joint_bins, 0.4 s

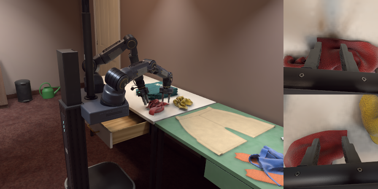R joints -20 93 -18 28 -1 66 -16, 646 15 813, 0 0 -100, 60 -80 0, 40. L joints -34 68 -36 106 91 29 49, 468 50 819, 17 -33 -93, 89 46 0, 34. Torso joints 589. Base. Camera -519 -1323 1491, 53 78 -33, 83 -56 2

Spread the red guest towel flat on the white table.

129 131 128 125 128 128 128 93 129 132 130 124 130 127 128 78 128 128 128 128
